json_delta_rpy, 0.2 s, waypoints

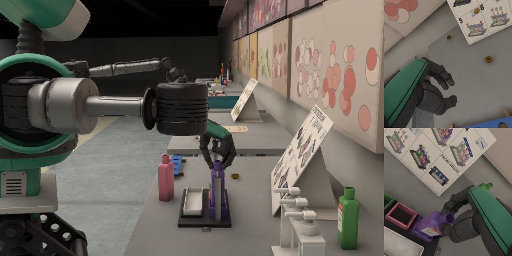R 484 -56 1002, 3 -2 -100, 95 -32 4, 15, tips 15 31 124, 24 60 125, 6 63 126, -10 43 56, -22 42 51. L 585 408 1062, -1 0 -100, -98 21 1, 18, tips 15 -30 124, 24 -63 125, 6 -63 125, -10 -40 66, -22 -39 59. Base. Camera 69 -1091 1297, 31 93 -17, 95 -32 -1

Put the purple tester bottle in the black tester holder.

{"right": {"position": {"x": -0.8, "y": 0.0, "z": -8.4}, "rotation": {"roll": 0.3, "pitch": 0.1, "yaw": -0.3}, "grip": 0.17, "thumb": {"thumb_x": 0.1, "thumb_y": -0.4, "thumb_z": -0.2}, "index": {"index_x": 0.0, "index_y": 2.0, "index_z": 0.0}, "middle": {"middle_x": 0.1, "middle_y": 0.6, "middle_z": -0.2}, "ring": {"ring_x": -0.1, "ring_y": 0.3, "ring_z": -0.2}, "little": {"little_x": 0.4, "little_y": 0.0, "little_z": 0.0}}, "left": {"position": {"x": -0.2, "y": 0.1, "z": 0.1}, "thumb": {"thumb_x": 0.2, "thumb_y": 0.0, "thumb_z": -0.2}, "index": {"index_x": 0.0, "index_y": 0.5, "index_z": 0.0}, "middle": {"middle_x": 0.0, "middle_y": 0.8, "middle_z": 0.0}, "ring": {"ring_x": 0.0, "ring_y": 0.0, "ring_z": 0.1}, "little": {"little_x": 0.2, "little_y": -0.8, "little_z": -0.2}}, "base": {"forward": 0.0, "left": 0.2, "turn_left": 0.0}}
